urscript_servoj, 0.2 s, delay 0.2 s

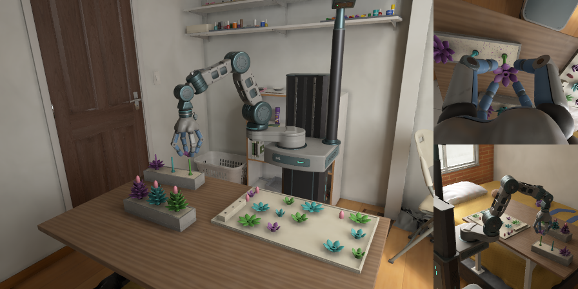R joints 68 -41 17 103 -1 61 -86, 458 -321 168, -1 1 -100, 50 87 0, 51, tips 0 -35 158, 35 0 157, 0 36 158, -37 0 157. Torso joints 585. Base. Camera 1450 539 601, -78 -55 -30, -57 82 -4
servoj([1.1861, -0.7178, 0.2889, 1.7907, -0.0092, 1.0699, -1.5070])
rq_move(174)
set_thumb([0.000, -0.035, 0.158])
set_index([0.035, 0.000, 0.157])
set_middle([0.000, 0.036, 0.158])
set_ring([-0.037, 0.000, 0.157])
set_torso([0.585])
set_base([0.000, 0.000, 0.0000])

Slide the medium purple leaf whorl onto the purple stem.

servoj([1.2022, -0.5580, 0.4979, 1.4183, 0.0082, 1.2322, -1.8057])
rq_move(177)
set_thumb([0.000, -0.033, 0.157])
set_index([0.034, 0.000, 0.157])
set_middle([0.001, 0.034, 0.157])
set_ring([-0.035, 0.000, 0.157])
set_base([0.000, 0.000, -0.0004])
